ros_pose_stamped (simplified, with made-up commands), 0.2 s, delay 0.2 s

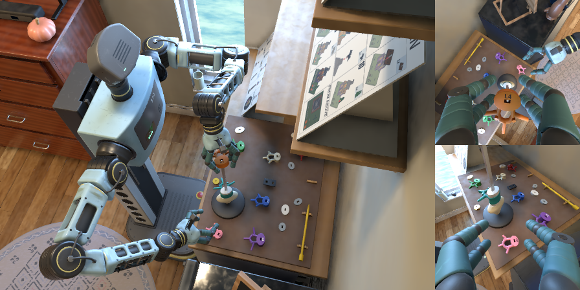R 337 -230 931, 38 66 -64, 86 -50 0, 59, tips 19 -38 131, 19 37 131, -19 37 131, -19 -37 131. L 383 -98 1151, 22 -34 -91, -84 -54 0, 35, tips 19 25 131, 19 -25 131, -19 -28 131, -19 28 131. Base. Camera 589 -631 2257, -19 47 -87, 97 24 -8
right_pose: {position: {x: 0.3373, y: -0.2304, z: 0.9308}, orientation: {x: -0.787, y: -0.450, z: -0.366, w: 0.212}}
right_gripper: {position: 0.0588}
right_thumb: {thumb_x: 0.0190, thumb_y: -0.0376, thumb_z: 0.1312}
right_index: {index_x: 0.0186, index_y: 0.0374, index_z: 0.1313}
right_middle: {middle_x: -0.0186, middle_y: 0.0371, middle_z: 0.1312}
right_ring: {ring_x: -0.0186, ring_y: -0.0371, ring_z: 0.1312}
left_pose: {position: {x: 0.3832, y: -0.0980, z: 1.1514}, orientation: {x: 0.860, y: -0.467, z: 0.183, w: 0.099}}
left_gripper: {position: 0.0345}
left_thumb: {thumb_x: 0.0186, thumb_y: 0.0253, thumb_z: 0.1314}
left_index: {index_x: 0.0186, index_y: -0.0255, index_z: 0.1309}
left_middle: {middle_x: -0.0186, middle_y: -0.0278, middle_z: 0.1314}
left_ring: {ring_x: -0.0186, ring_y: 0.0275, ring_z: 0.1314}
base: {forward: 0.0000, left: 0.0000, turn_left: 0.000}

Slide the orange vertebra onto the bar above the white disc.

right_pose: {position: {x: 0.3372, y: -0.2303, z: 0.9308}, orientation: {x: -0.787, y: -0.450, z: -0.366, w: 0.212}}
right_gripper: {position: 0.0587}
right_thumb: {thumb_x: 0.0190, thumb_y: -0.0371, thumb_z: 0.1312}
right_index: {index_x: 0.0186, index_y: 0.0371, index_z: 0.1313}
right_middle: {middle_x: -0.0186, middle_y: 0.0365, middle_z: 0.1309}
right_ring: {ring_x: -0.0186, ring_y: -0.0365, ring_z: 0.1310}
left_pose: {position: {x: 0.3836, y: -0.0969, z: 1.1418}, orientation: {x: 0.853, y: -0.463, z: 0.211, w: 0.117}}
left_gripper: {position: 0.0348}
left_thumb: {thumb_x: 0.0186, thumb_y: 0.0254, thumb_z: 0.1314}
left_index: {index_x: 0.0186, index_y: -0.0260, index_z: 0.1309}
left_middle: {middle_x: -0.0186, middle_y: 0.0116, middle_z: 0.1134}
left_ring: {ring_x: -0.0186, ring_y: -0.0115, ring_z: 0.1139}
base: {forward: 0.0000, left: -0.0001, turn_left: 0.000}
